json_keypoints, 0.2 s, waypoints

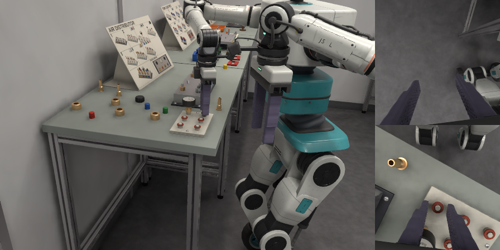R 345 -41 898, 0 0 -100, 4 100 0, 36. L 299 400 1028, 0 0 -100, 0 -100 0, 68. Base. Camera 595 1098 1390, -15 -89 -43, -99 15 2
{"right": {"points": [345.2, -40.8, 1018.4, 344.3, -68.9, 898.5, 346.7, -13.3, 898.3]}, "left": {"points": [299.0, 400.7, 1148.3, 299.3, 356.5, 1028.4, 299.4, 444.3, 1028.2]}, "base": [0.0, 0.0, 0.000]}

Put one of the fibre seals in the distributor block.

{"right": {"points": [345.1, -40.9, 1013.4, 344.2, -68.9, 893.5, 346.7, -13.3, 893.4]}, "left": {"points": [299.0, 400.5, 1148.3, 299.4, 356.5, 1028.4, 299.5, 444.2, 1028.2]}, "base": [-0.3, 0.0, 0.000]}
